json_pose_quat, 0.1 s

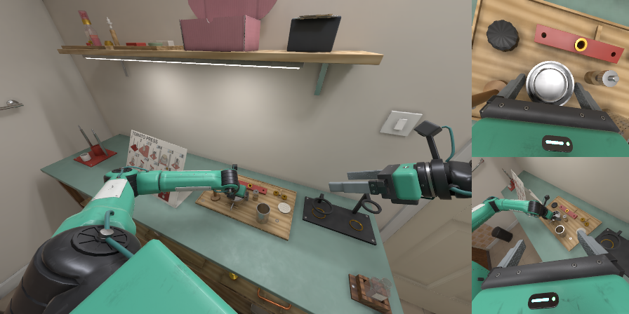R 510 -16 385, 13 81 -58, 91 -33 -25, 110. L 573 349 32, 41 11 -91, 24 -97 0, 103. Base. Camera 128 50 659, 67 45 -58, 56 -83 0
{"right": {"position": [0.510, -0.016, 0.385], "rotation": [0.349, -0.757, -0.464, -0.300], "gripper": 0.110}, "left": {"position": [0.573, 0.349, 0.032], "rotation": [0.029, -0.969, -0.118, -0.215], "gripper": 0.103}, "base": [0.000, 0.000, 0.000]}

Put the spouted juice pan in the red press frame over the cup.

{"left": {"position": [0.573, 0.348, 0.032], "rotation": [0.025, -0.969, -0.119, -0.217], "gripper": 0.080}}
